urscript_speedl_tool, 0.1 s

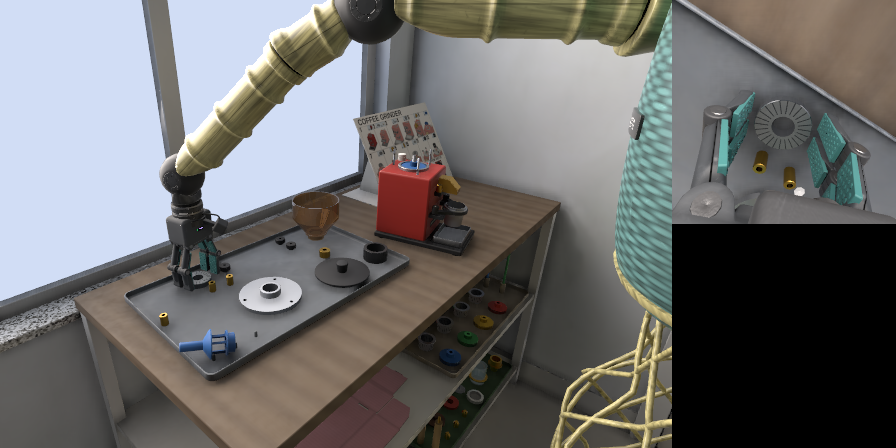R -304 522 862, 1 100 1, 48 -1 88, 68. Base. Camera 1327, 0 42 91, 100 -1 0

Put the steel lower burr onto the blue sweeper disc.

speedl(in_tool([0.000, 0.000, 0.000, 0.00, -0.01, 0.04]), a=5)
rq_move(149)
set_base([0.000, 0.000, 0.00])
